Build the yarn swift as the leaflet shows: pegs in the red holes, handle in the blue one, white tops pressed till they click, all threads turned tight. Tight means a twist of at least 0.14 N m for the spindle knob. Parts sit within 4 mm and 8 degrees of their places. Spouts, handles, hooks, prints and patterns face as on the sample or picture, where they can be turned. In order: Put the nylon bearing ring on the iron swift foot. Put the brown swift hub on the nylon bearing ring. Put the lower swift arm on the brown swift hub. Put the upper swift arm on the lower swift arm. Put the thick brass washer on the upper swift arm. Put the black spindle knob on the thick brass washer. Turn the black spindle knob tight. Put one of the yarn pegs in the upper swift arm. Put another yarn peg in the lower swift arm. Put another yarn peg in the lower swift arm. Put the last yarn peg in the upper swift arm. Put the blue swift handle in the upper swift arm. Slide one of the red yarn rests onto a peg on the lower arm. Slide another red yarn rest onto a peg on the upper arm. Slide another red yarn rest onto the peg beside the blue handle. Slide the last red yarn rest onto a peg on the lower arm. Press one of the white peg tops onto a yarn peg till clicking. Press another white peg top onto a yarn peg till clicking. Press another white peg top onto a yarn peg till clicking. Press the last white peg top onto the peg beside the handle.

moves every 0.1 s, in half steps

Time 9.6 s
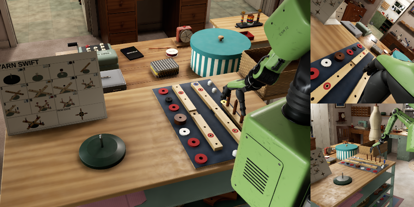C537 R583696505500600500447500585096t515488623i521606624m504606625r487607622e627583471

hold
Rm500498500
Ri498500500m500481499r500489501
Ri496500500m500456485r500458494
Ri495500500m502446462r502437467
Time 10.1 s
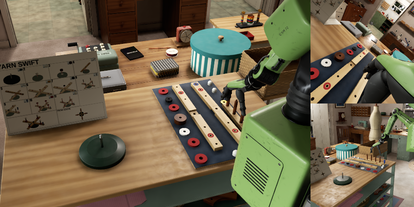C537 R583696505500600500447500585091t515488623i519605624m504582622r487588622e627583471

Rm502461457r503452448
Ri498500500m502484471r502481459
Rr501497481
Rm500499494r500499493
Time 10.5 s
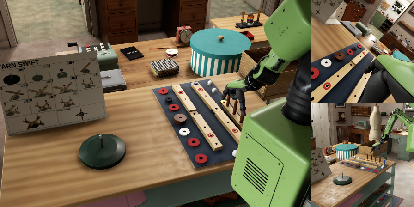C537 R583696505500600500447500585071t515488623i515605624m506543579r490540571e627583471

Rt500501500i500499500m500500495r500500495
Rt500509501i500491501
Rt500514501i500488501
Rt500514499i500485495
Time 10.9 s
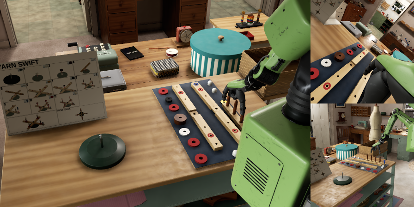C537 R583696505500600500447500585058t515497624i515596625m506543574r490540566e627583471

Rt500512493i500486489
Rt500513485i500488484
Rt501513491i500494498
Rt501517496i502486497m500500498r500500497
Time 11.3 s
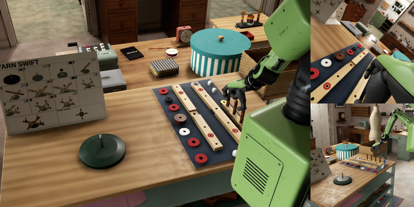C537 R583696505500600500447500585032t516515613i515579612m506543574r490540566e627583471

Rt500501494i500499495m500500501r500500499
Rt500505496i501494496m500500499r500500499
Rt501515490i502486490m500500497r500501498
Rt500495498i500505498m500500501r500500501
